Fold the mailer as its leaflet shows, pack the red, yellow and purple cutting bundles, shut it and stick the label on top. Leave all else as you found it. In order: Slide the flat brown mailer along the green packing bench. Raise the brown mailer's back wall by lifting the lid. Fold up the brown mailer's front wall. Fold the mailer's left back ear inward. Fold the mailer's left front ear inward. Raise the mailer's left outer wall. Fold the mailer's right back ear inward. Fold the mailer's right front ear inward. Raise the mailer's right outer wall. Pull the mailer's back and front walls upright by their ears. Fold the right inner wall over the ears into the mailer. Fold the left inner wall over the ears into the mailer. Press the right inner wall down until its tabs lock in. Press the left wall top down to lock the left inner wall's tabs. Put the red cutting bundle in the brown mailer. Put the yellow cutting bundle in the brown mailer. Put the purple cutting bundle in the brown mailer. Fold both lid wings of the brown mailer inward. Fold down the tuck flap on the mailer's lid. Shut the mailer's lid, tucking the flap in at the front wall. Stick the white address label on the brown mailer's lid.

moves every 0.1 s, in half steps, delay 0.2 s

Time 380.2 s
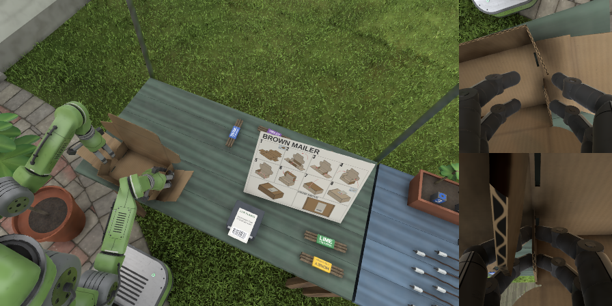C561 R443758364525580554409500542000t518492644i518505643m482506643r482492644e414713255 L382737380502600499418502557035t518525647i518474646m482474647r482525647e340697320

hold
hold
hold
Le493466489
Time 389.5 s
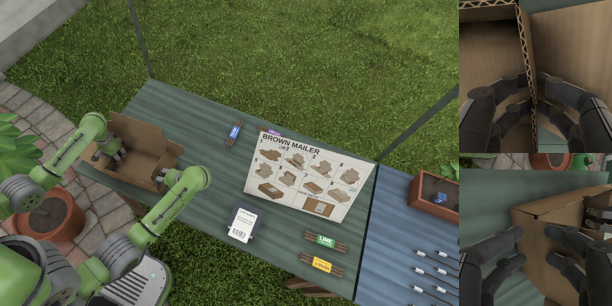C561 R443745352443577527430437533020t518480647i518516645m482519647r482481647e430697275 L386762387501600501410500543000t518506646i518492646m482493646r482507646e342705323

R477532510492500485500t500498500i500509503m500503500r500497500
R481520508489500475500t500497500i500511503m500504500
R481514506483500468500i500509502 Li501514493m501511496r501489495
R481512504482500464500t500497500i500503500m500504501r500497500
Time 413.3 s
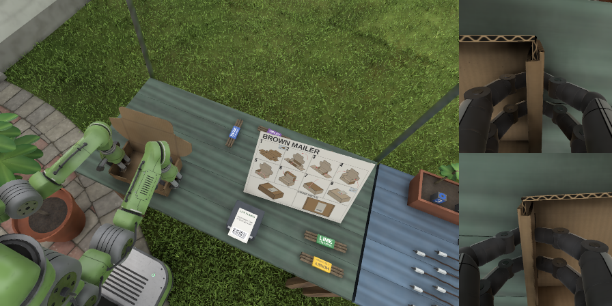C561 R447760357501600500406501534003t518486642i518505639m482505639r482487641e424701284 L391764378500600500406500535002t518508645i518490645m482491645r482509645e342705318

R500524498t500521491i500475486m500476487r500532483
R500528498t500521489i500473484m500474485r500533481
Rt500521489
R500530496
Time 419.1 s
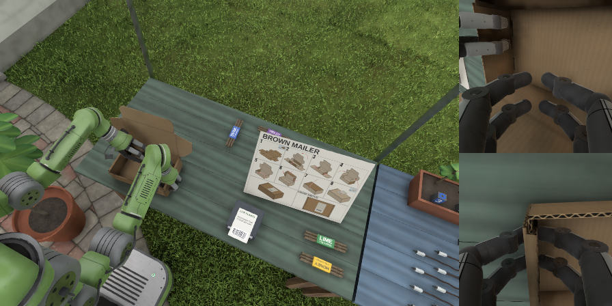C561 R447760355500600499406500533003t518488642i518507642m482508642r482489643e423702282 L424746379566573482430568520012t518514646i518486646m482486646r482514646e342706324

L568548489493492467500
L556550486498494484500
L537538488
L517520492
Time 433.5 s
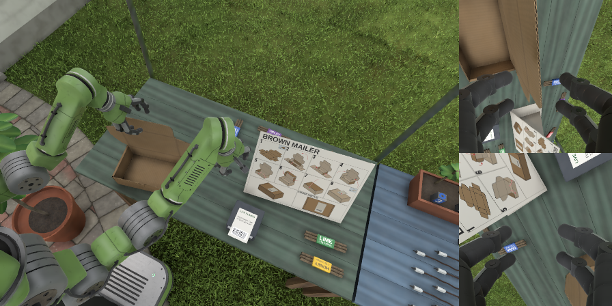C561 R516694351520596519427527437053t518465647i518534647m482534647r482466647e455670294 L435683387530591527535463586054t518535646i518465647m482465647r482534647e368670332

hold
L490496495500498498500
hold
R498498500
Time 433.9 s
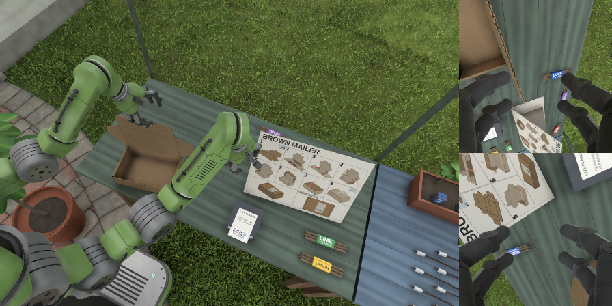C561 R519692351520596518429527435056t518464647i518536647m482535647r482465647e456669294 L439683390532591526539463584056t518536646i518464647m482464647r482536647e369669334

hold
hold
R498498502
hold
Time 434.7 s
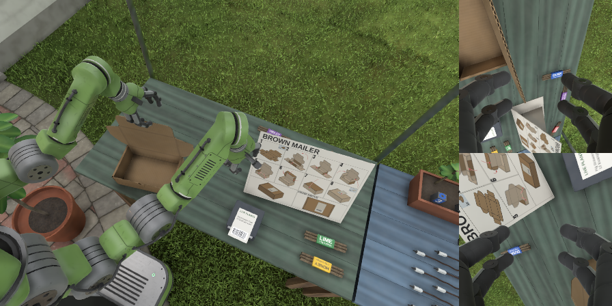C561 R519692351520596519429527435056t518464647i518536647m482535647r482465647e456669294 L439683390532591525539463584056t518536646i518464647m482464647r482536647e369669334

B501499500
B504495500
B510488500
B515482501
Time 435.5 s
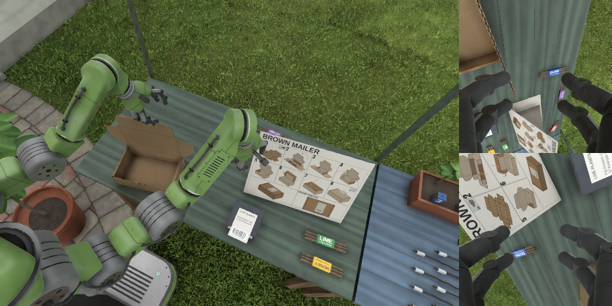C561 R529692355520596519429528435056t518464647i518536647m482535647r482465647e469669298 L448683394532591525539463584056t518536646i518464647m482464647r482536647e382669337

B536456501
B539453501
B542450501
B544447501
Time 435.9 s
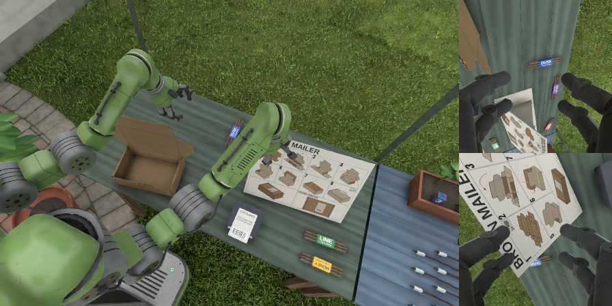C561 R551692361520596519429527435056t518464647i518536647m482535647r482465647e492669304 L470683400532591525539463585056t518536646i518464647m482464647r482536647e404669343

B545445501
B546444501
B547444501
B547444501
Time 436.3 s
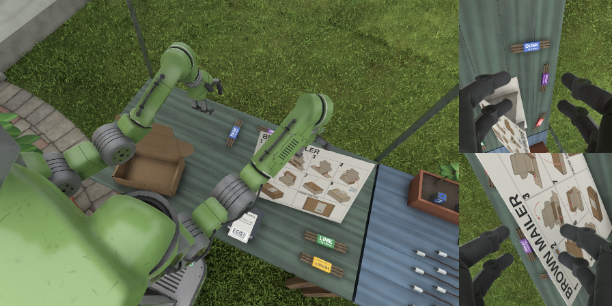C561 R580692369520596519429527435056t518464647i518536647m482535647r482465647e521669312 L499683408532591526538463585056t518536646i518464647m482464647r482536647e433669351

B545445501
B544447501
B542449501
B540452501
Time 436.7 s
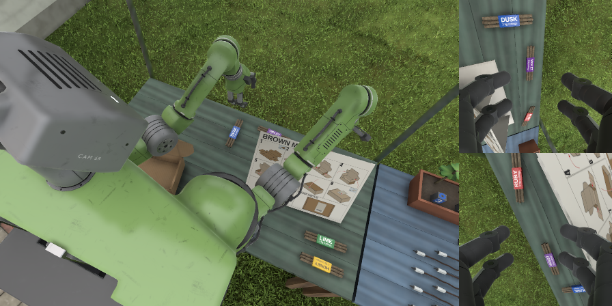C561 R609692378520596519429527435056t518464647i518536647m482535647r482465647e550669321 L528683416531591526538463585056t518536646i518464647m482464647r482536647e462669359

B537455501
B533460501
B529465501
B525470501
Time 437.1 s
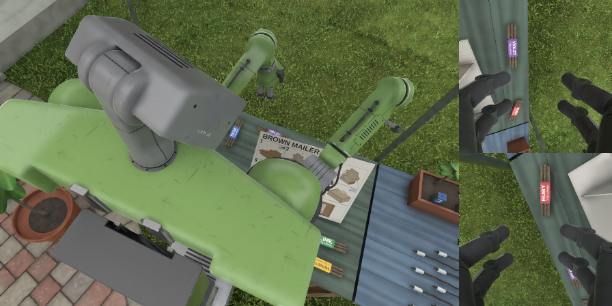C561 R634692385520596519430527434056t518464647i518536647m482535647r482465647e574669328 L553683423531591526538463585056t518536646i518464647m482464647r482536647e486669366

B521475500
B516480500
B511486500
B506493500
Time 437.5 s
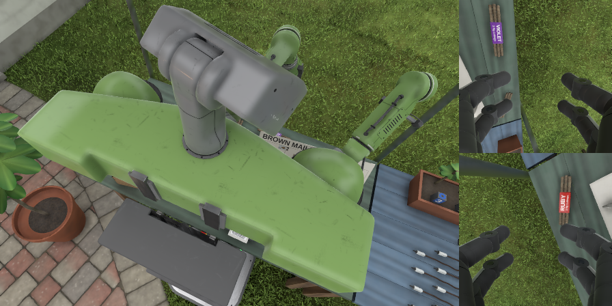C561 R649692390520596519430527434056t518464647i518536647m482535647r482465647e588669332 L568683428531591526538463585056t518536646i518464647m482464647r482536647e500669370

hold
hold
hold
hold
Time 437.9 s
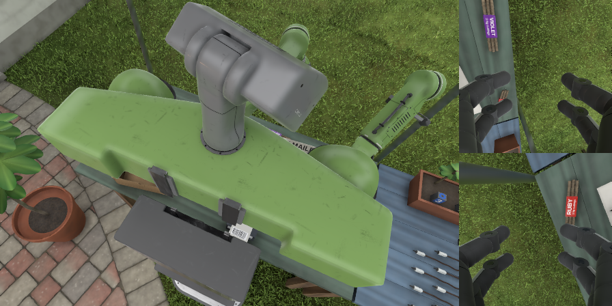C561 R653692390520596519430527434056t518464647i518536647m482535647r482465647e590669332 L572683428531591526538463585056t518536646i518464647m482464647r482536647e502669371

hold
hold
hold
hold
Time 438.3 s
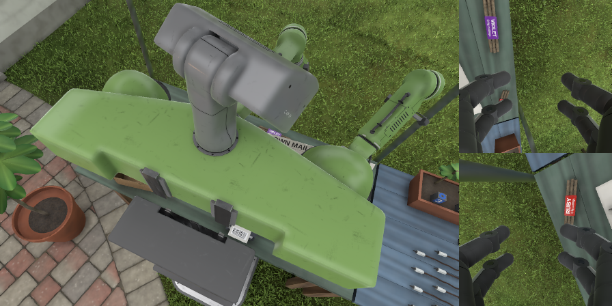C561 R652692390520596519430527434056t518464647i518536647m482535647r482465647e590669332 L571683428531591526538463585056t518536646i518464647m482464647r482536647e502669371

hold
hold
R482532496491500509500 L484542496491500509500
R472568495482498520500 L476588496484500520500
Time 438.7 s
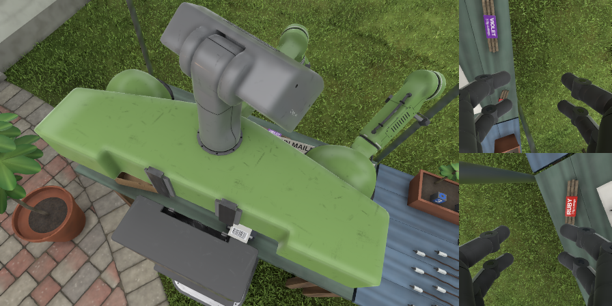C561 R652692390520596519430527434056t518464647i518536647m482535647r482465647e590669332 L571683428531591526538463585056t518536646i518464647m482464647r482536647e502669371

R468586495477498524500 L472610495479500526500
R470586495478498522500 L474606495479500526500
R470586495480498520500 L474606495479502524500
R473584493482500518500 L475606493482502520500
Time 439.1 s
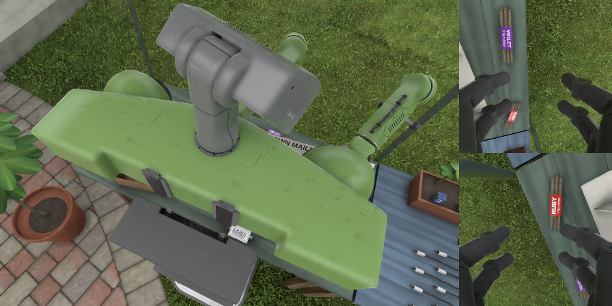C561 R647706389507600507428509431056t518464647i518536647m482535647r482465647e591669335 L567701427518597515542479588056t518536646i518464647m482464647r482536647e502671372

R479582494486500515500 L477606494486500515500
R483584494491500509500 L483608494491500511500
R488588495495500506500 L488608495495500508500
R492590497 L492608497
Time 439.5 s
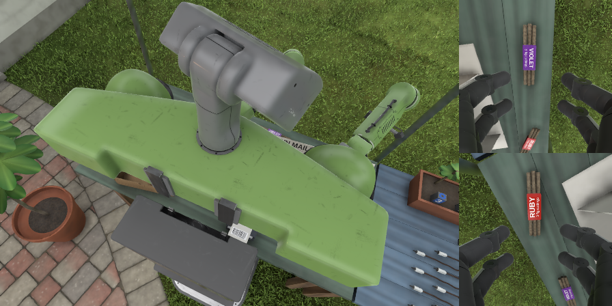C561 R642725388494600494428491431056t518464647i518536647m482535647r482465647e592673337 L562724426504600502544496590056t518536646i518464647m482464647r482536647e503676374

R496588498 L496608498
R496582498 L498602500
R498550498 L496564500
hold
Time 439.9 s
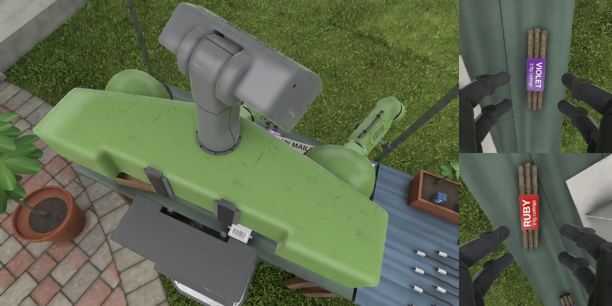C561 R641745388491599492428488431056t518464647i518536647m482535647r482465647e592679337 L561748426501600500544500590056t518536646i518464647m482464647r482536647e503682374

L498498498
R496496498
hold
hold
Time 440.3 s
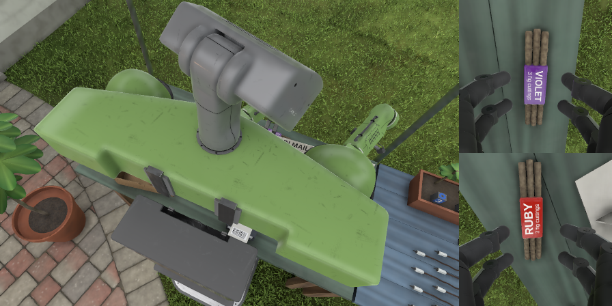C561 R641749388492599493428489431056t518464647i518536647m482535647r482465647e592680337 L561754426501600501544499590056t518536646i518464647m482464647r482536647e503683374

hold
R496496498 L496498500
R494496497
R494496497 L496496498
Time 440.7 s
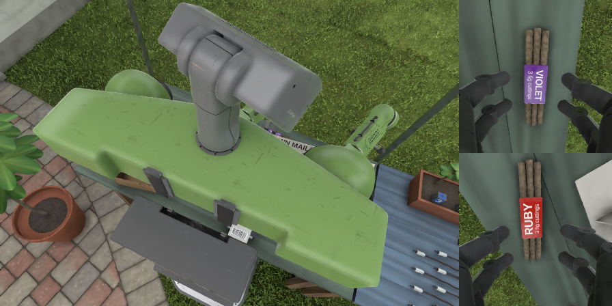C561 R642749388492599493428489431056t518464647i518536647m482535647r482465647e592680337 L561753426501600501544499590056t518536646i518464647m482464647r482536647e503683374

hold
hold
hold
hold
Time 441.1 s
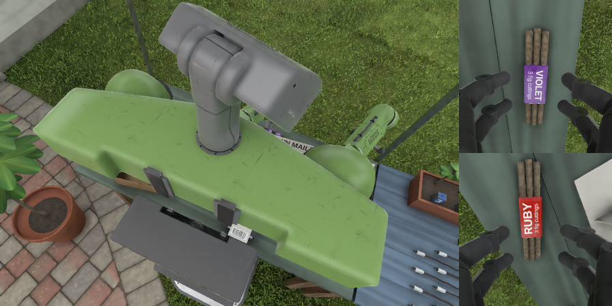C561 R641749388492599493428489431056t518464647i518536647m482535647r482465647e591680337 L561753426501600501544499590056t518536646i518464647m482464647r482536647e503683374

Re504484504 Le504500504
Re505470507 Le504502504
hold
Re505464507 Le506498505
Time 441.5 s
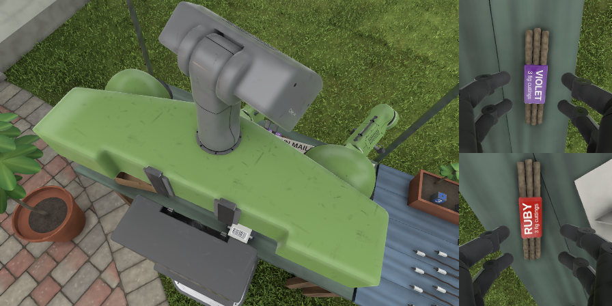C561 R641749388492599493428489431056t518464647i518536647m482535647r482465647e592678337 L561753426501600501544499590056t518536646i518464647m482464647r482536647e503683374

hold
hold
Re507466509 Le506496505
hold
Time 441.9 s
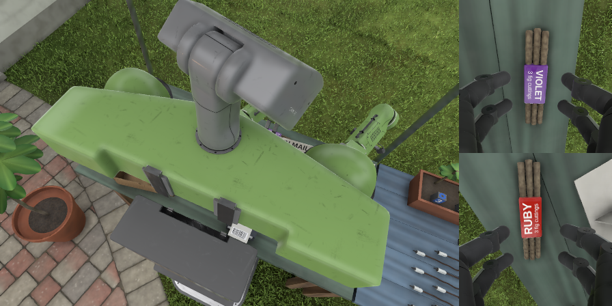C561 R641749388492599493428489431056t518464647i518536647m482535647r482465647e592673338 L561753426501600501544499590056t518536646i518464647m482464647r482536647e503683374

hold
hold
R496518498e504516504 L494522499502502498500e504498504
R496542496e505528507 L494546499502504498500e502506504
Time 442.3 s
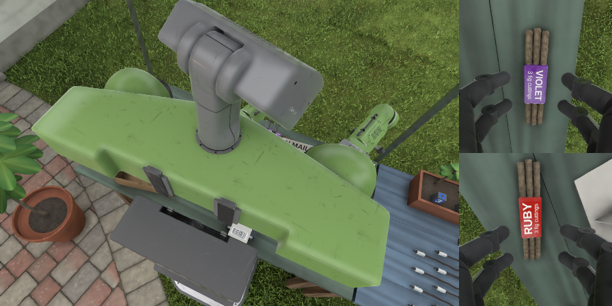C561 R641749388492599493428489431056t518464647i518536647m482535647r482465647e593669338 L561753426501600501544499590056t518536646i518464647m482464647r482536647e503683374

R496552496e507526507 L494556499e502504504
R498548498e506510505 L498548500e507502509
R498544500 L498526500
R496538498 L496508498
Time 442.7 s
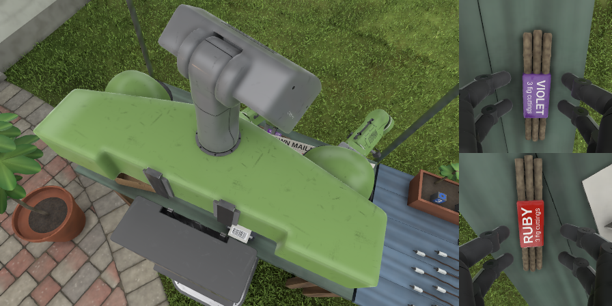C561 R641759387492599493428489431056t518464647i518536647m482535647r482465647e594674339 L561764426502600501546498589056t518536646i518464647m482464647r482536647e503684374

R496520498
R496506498
hold
Rt500503500i500497500m500497500r500503500 Lt500497500i500503500m500503500r500497500
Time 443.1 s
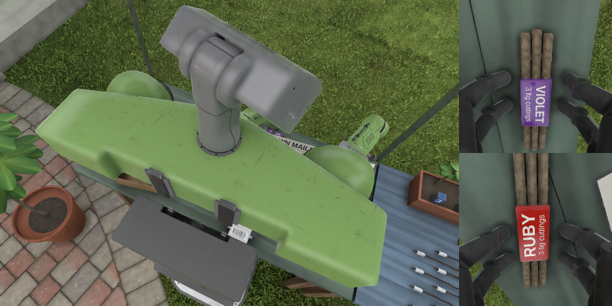C561 R641765387492599493428489431056t518464647i518536647m482535647r482465647e595674340 L561765426502600502546498589056t518536646i518464647m482464647r482536647e503685374

Rt500508500i500491500m500491500r500509500 Lt500492500i500508500m500508500r500491500
Rt500512500i500487500m500487500r500512500 Lt500488500i500512500m500512500r500488500
Rt500512500i500487500m500487500r500512500 Lt500488500i500512500m500512500r500487500
Rt500502500i500496499m500496499r500504499 Lt500499500i500502500m500502500r500497500
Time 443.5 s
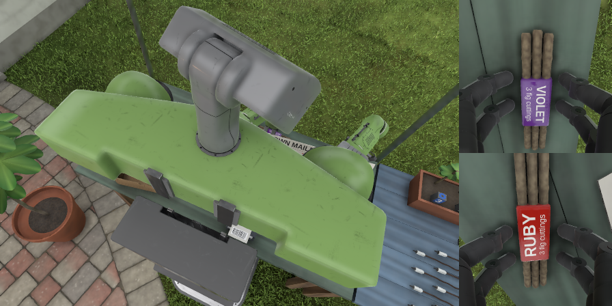C561 R641765388492599493428489431041t518471647i518528647m482528647r482472647e595675340 L561765426502600502546498589042t518529647i518471647m482471647r482529647e503685374

Rt500504498i500492497m500492497r500508497 Lt500496499i500507498m500507498r500492498
Rt500508497i500487495m500487495r500513496 Lt500493497i500512496m500512496r500488496
Rt500510497i500487496m500487496r500514496 Lt500491497i500514496m500514496r500486495
Li500512497
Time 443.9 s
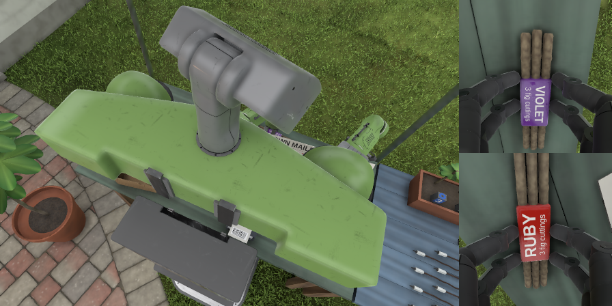C561 R641765387492599493428489431032t518475646i518523646m482523646r482476646e595675340 L561765426502600502546498589032t518524646i518476646m482476646r482524647e503685374

hold
hold
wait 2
R494496495
hold
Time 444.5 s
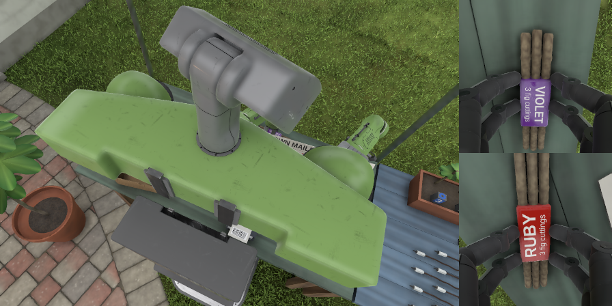C561 R641765388492599493428489431032t518476646i518523646m482523646r482476646e595675340 L561765426502600502546498589031t518524646i518476646m482476646r482523646e503685374

hold
hold
R496462498e494500497 L496458498
R496426498e489492491 L496418498498500502500e496492498
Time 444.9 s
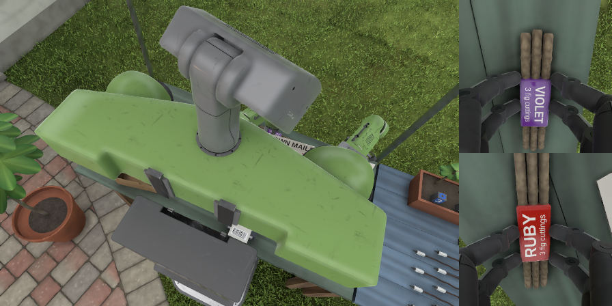C561 R641764387492599493428489431032t518476646i518523646m482523646r482476646e595675340 L561765426502600502546498589031t518524646i518476646m482476646r482523646e503685374

R496406498 L498392498
R494406495 L494390497
R498398500 L496382500
R496398498 L496384500
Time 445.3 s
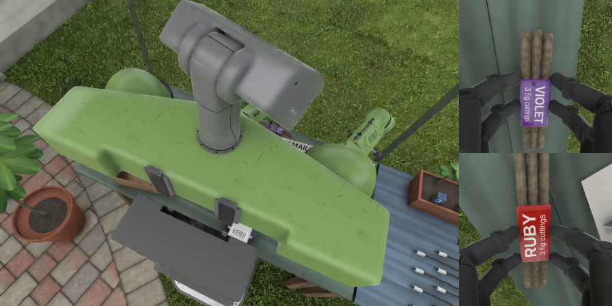C561 R641750387493599493428490431032t518476646i518523646m482523646r482476646e591672337 L561749426501600501546498589031t518524646i518476646m482476646r482523646e502683373

R496398500e502464502 L496384498500500498500e507470509
R498398500 L494384495502500496500
R498396500502500496500 L491384493509500491500
R498394498509500491500 L487384491514500483500
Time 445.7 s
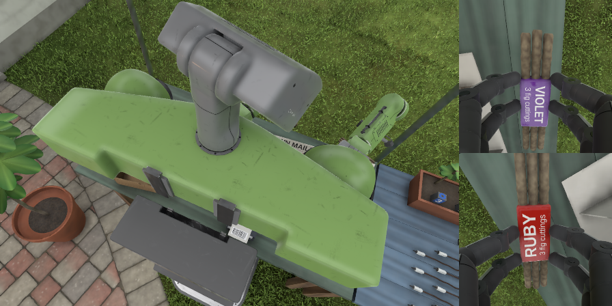C561 R641729387493600493428490431032t518476646i518523646m482523646r482476646e591664336 L561724426503600502546497589031t518524646i518476646m482476646r482523646e502677373

R496396498518500484500 L482384484521500476500
R498396500525500476500 L478384482525500472500
R498398500529502471500e484502484 L476386479527500469500e459496466
R500406502529502469500e467514468 L478394482525500468500
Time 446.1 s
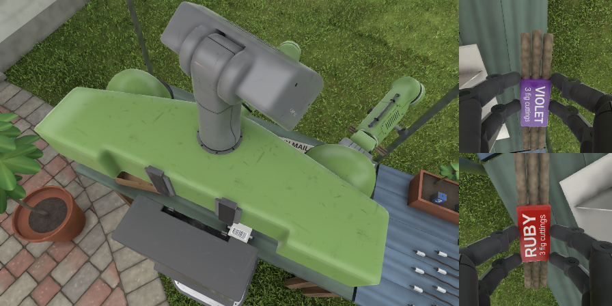C561 R642707388502600503428504431032t518476646i518523646m482523646r482476646e585660331 L559700424517598515544479587031t518524646i518476646m482476646r482523646e496675368

R498442502520500480500 L485434490516500482500
R498480500 L494478497507500495500
L502498502
hold
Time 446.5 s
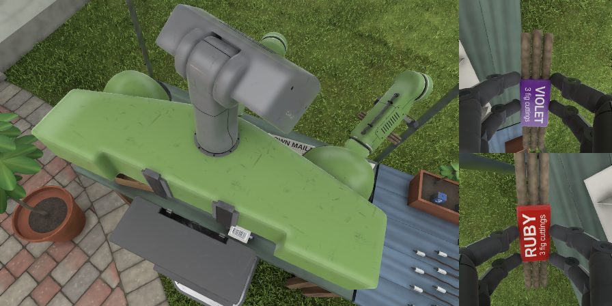C561 R642691388519596520430527434032t518476646i518523646m482523646r482476646e581662326 L555682421533590529539459582031t518524646i518476646m482476646r482523646e491676364

hold
hold
R492496495500500498500 L493496493
R492496495
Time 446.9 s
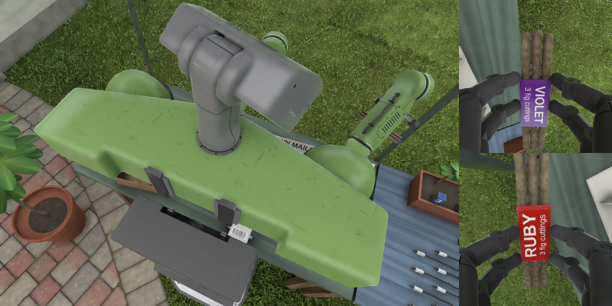C561 R643692389518596519430527434032t518476646i518523646m482523646r482476646e581662326 L557683422532590529539459583031t518524646i518476646m482476646r482523646e491676364

hold
L498500500
L498500500
hold
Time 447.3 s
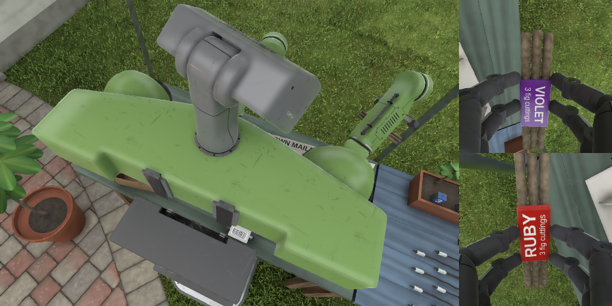C561 R642692388519596520430527434032t518476646i518523646m482523646r482476646e580662326 L556683421533590529539459582031t518524646i518476646m482476646r482523646e491676363

B498501500
B493504502
B485509504
B477515507
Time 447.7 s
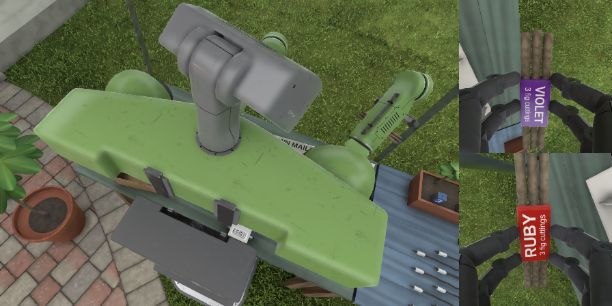C561 R642692389519596519430527434032t518476646i518523646m482523646r482476646e579662325 L556683422532590529539459583031t518524646i518476646m482476646r482523646e490676363

L487494493500500498500t500493498i500513496r500488497 B469520509
B462524511
B456528513
B451531514
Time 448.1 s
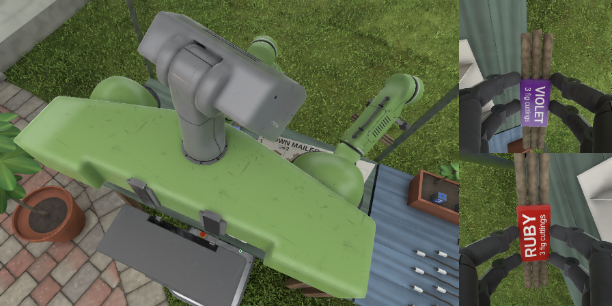C561 R630692385518596520432527432032t518476646i518523646m482523646r482476646e566662319 L543683416532590530537459583031t518524646i518476646m482476646r482523646e476676354

B447533515
B444535516
B441536517
B440537517
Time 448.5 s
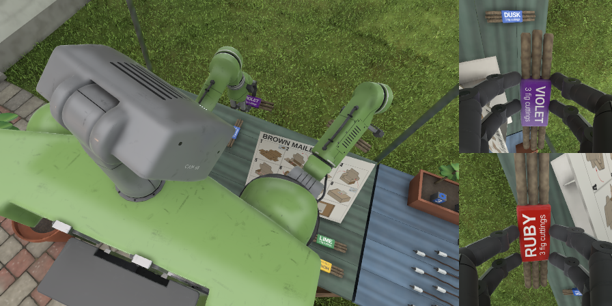C561 R605692376518596521435527429032t518476646i518523646m482523646r482476646e544662307 L516683403531590531534459585031t518524646i518476646m482476646r482524646e452676338

B440537517
B441537517
B443536517
B446534516
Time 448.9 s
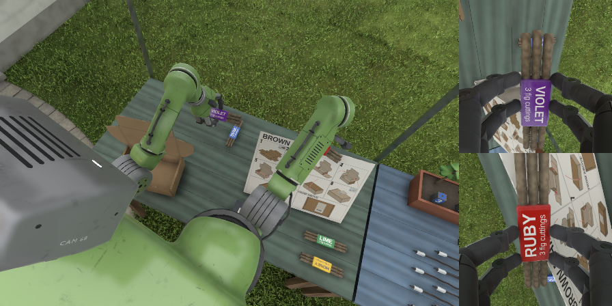C561 R576692364517596522438527426032t518476646i518523646m482523646r482476646e519662293 L486683386529590533529459586031t518524646i518476646m482476646r482524646e425676319

B451531514
B456527512
B461524511
B468520509
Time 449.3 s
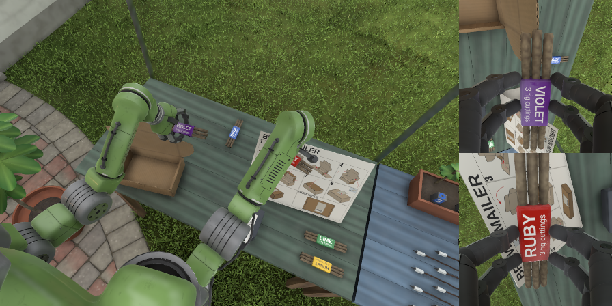C561 R550691352516596522442527423032t518476646i518523646m482523646r482476646e498662279 L460683371528590534525459588031t518524646i518476646m482476646r482524646e404676302

B476516507
B484510505
B492505503
hold
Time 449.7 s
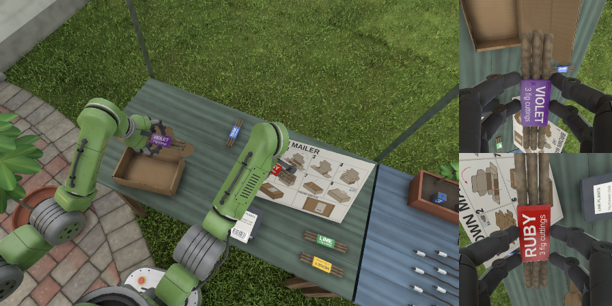C561 R537691345515596523444528422032t518476646i518523646m482523646r482476646e488662272 L445682361527590535523459588031t518524646i518476646m482476646r482524646e393676293

hold
hold
hold
hold
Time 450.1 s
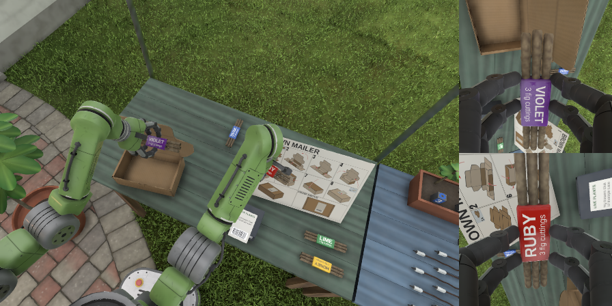C561 R536692346515596522444527422032t518476646i518523646m482523646r482476646e487662272 L445683362527590535523459588031t518524646i518476646m482476646r482524646e392676292

hold
hold
hold
hold
